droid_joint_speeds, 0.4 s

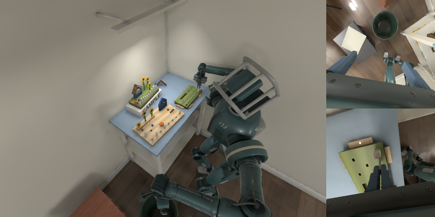R joints 96 145 -96 118 -95 90 -75, 71 -574 99, 1 1 -100, -75 67 0, 5. L joints -38 129 38 96 119 -81 28, 459 341 239, 0 0 -100, 0 -100 0, 110. Torso joints 410. Base. Camera 427 508 1060, 0 -66 -75, -100 7 -6

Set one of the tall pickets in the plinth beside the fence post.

[0.06, 0.00, -0.07, -0.01, -0.06, -0.01, -0.01, 1.00, 0.00, 0.00, 0.00, 0.00, 0.00, 0.00, 0.00, 0.00, 0.001, 0.000, 0.000, 0.000]
